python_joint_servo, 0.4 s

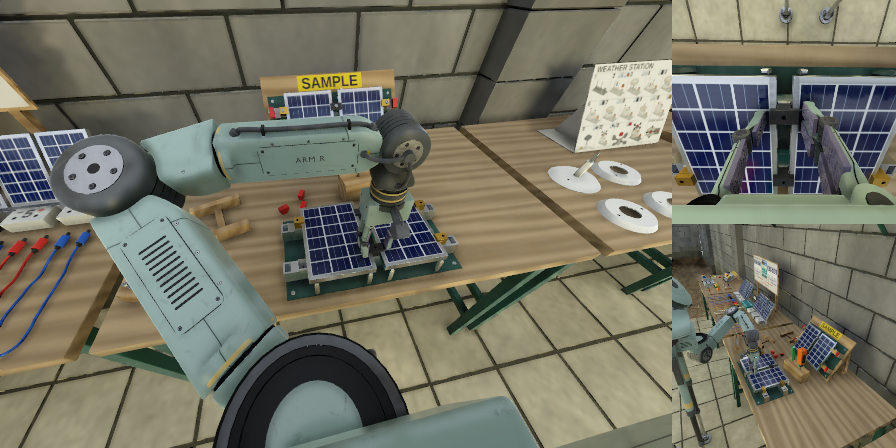R joints -41 109 72 131 -116 -90 -94, 512 -164 931, 0 0 -100, 0 100 0, 46. Torso joints 613. Base. Head -11 49. Camera 233 -15 1340, 65 -13 -75, -20 -98 0
arm.servo_j([-0.719, 1.906, 1.256, 2.294, -2.027, -1.577, -1.632])
arm.gripper.move(0.046)
torso.move(0.613)
base.move(0.000, 0.000, 0.000)
head.move(-0.199, 0.849)

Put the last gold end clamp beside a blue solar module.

arm.servo_j([-0.853, 1.866, 1.171, 2.287, -2.055, -1.664, -1.432])
arm.gripper.move(0.043)
